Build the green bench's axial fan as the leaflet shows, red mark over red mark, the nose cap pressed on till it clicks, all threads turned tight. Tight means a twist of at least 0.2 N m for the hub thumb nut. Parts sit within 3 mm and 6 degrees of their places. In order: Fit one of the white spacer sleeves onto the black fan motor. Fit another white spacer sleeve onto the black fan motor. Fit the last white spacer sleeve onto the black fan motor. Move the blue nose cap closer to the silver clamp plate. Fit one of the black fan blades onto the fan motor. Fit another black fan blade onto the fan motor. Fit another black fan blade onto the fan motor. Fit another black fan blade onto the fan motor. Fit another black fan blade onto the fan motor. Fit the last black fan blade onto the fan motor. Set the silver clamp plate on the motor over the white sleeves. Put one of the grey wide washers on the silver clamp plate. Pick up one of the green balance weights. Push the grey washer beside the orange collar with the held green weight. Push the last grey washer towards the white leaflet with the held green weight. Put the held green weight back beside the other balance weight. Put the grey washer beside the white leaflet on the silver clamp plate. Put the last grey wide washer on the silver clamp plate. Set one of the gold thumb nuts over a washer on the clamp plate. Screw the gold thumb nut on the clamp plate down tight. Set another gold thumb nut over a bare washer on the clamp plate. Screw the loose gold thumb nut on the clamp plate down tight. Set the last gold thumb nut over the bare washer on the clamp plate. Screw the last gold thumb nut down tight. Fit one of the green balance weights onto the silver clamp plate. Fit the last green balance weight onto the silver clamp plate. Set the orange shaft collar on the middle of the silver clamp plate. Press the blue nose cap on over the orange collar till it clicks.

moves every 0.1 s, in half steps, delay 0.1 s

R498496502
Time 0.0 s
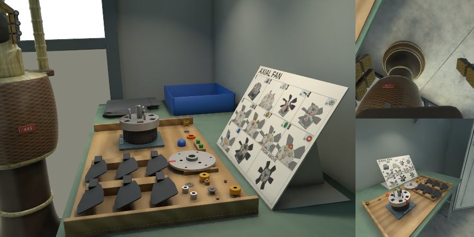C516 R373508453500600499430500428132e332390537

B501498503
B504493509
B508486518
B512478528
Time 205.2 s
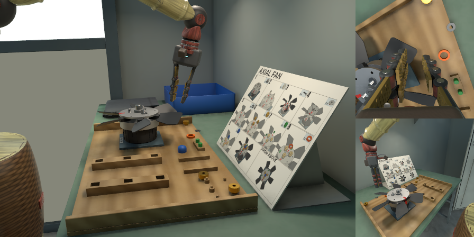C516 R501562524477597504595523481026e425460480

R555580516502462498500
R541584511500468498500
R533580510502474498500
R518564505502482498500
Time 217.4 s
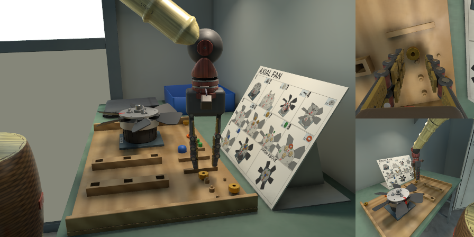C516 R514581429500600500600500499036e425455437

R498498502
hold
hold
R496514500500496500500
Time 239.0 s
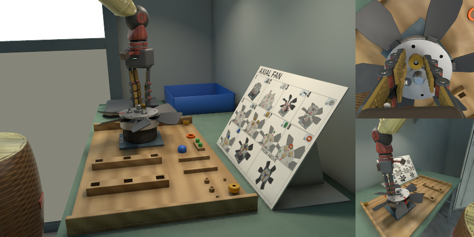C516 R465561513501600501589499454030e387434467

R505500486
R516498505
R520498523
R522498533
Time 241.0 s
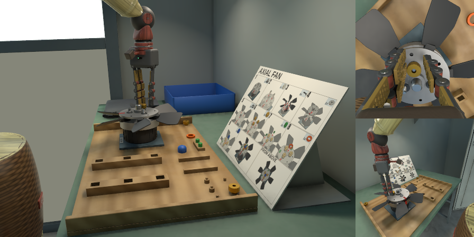C516 R469561517499600500589501454030e393437471

hold
R502494496500494498500
R491494489500462498500
R481494479502436498482
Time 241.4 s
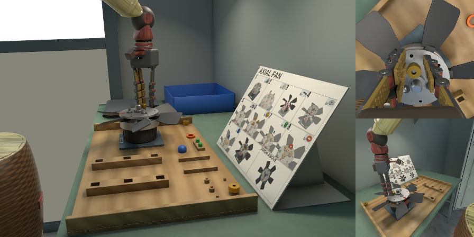C516 R469561518499600500589501455030e393437471

R483494479500450498500
hold
R496498500500496500500
hold
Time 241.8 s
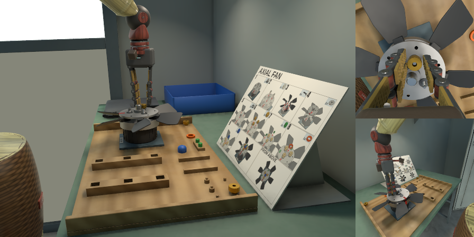C516 R466561515500600500599500485029e390435469

R498498498
hold
hold
hold
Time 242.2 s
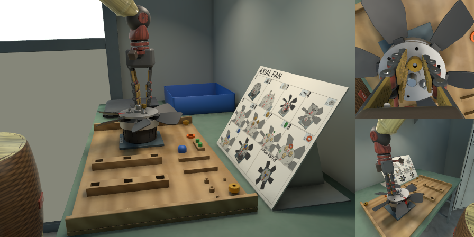C516 R466561515500600500599500486025e390435469

hold
R498498498500508500500
R498498498500516500500
R500498496500520500500
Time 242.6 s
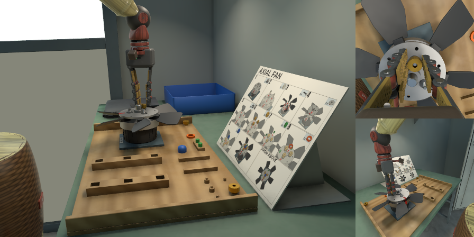C516 R467561515500600500599500484024e390435469

R500498496500522500500
R500498496500524500500
R500498496500524500500
R500498496500524500500
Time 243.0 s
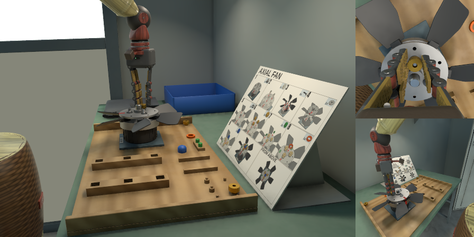C516 R467561515500600500595500468023e390436469

R500498498500524500500
R498498498500520500500
R498498498502514500500
R498496498500496500500
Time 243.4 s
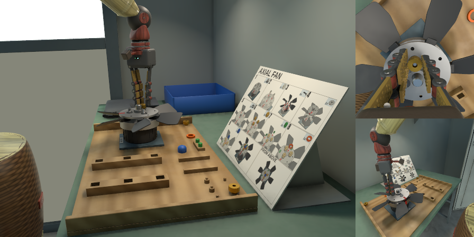C516 R467561515500600499589500454023e390436470

hold
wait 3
R498496498500498500510
R498496498500498500508
hold
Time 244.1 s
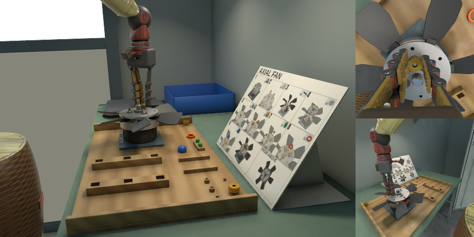C516 R467561515500600499589500455023e390436470

hold
hold
hold
hold
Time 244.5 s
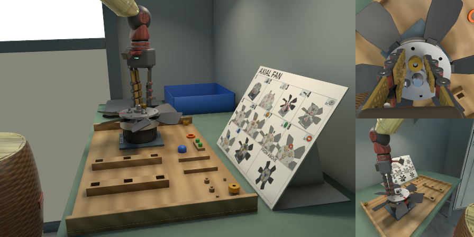C516 R467561515500600499590500456031e390436470

hold
hold
hold
R500496494
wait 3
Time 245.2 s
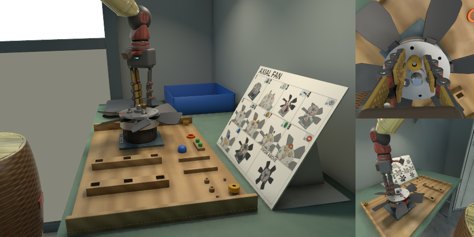C516 R467561515500600499590500456031e390436469

R498478496502500500505
R501460492
R518458467500496500500
R536472439500492500500
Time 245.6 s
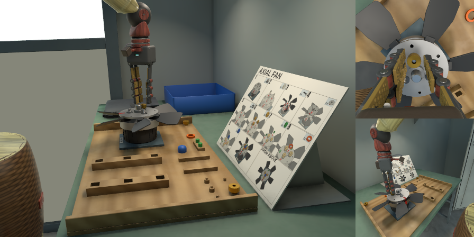C516 R467557514500600500590500456031e389434468

R549490420500488500500
R552504412500486500500
R552514410500486500500
R552518410500486500500
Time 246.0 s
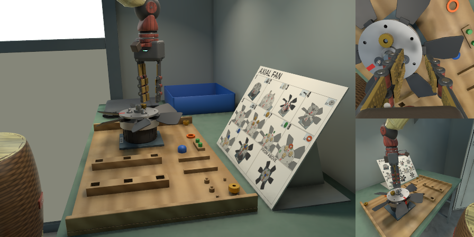C516 R477555499500600500593500464036e392434463

R552518410500484498500
R552518410500484498500
R552518410498482498500
R554518412498482498500
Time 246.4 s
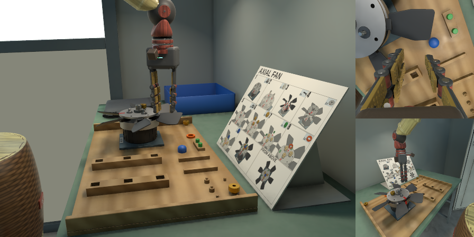C516 R490560477500600501597501476036e402438456

R554520412500482498500
R554520410500482498500
R552518410498482498500
R552518412498482498500
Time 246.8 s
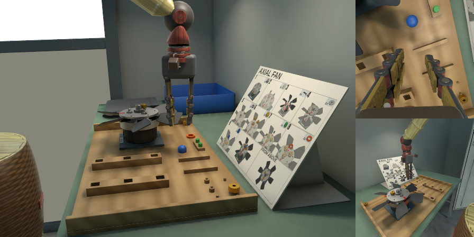C516 R501564460500600501599500488036e409442451

R552518412500484498500
R552520412500484498500
R554520412500484498500
R554518412498484498500
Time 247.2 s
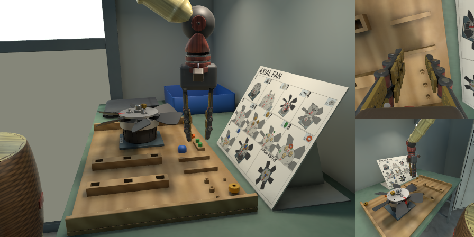C516 R514569438500600501600500502036e422451441

R552518412498484498500
R550518416498486500500
R549522420500488498500
R543526429500490498500
